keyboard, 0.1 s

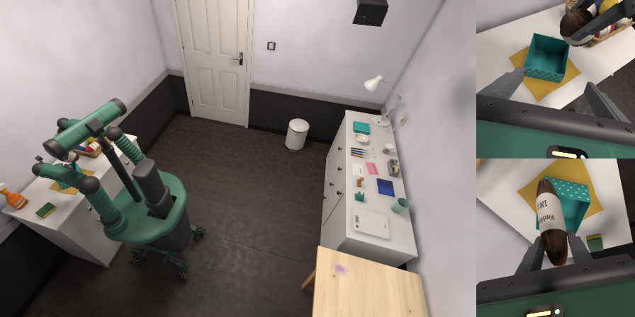R -1167 1165 1043, -40 89 -22, 77 20 -61, 42. L -1114 1156 906, -32 77 56, 87 0 50, 110. Base. Camera 1447, 0 75 66, 100 0 0

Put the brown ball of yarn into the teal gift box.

R> a8 s7 k2 e3 l1 x9
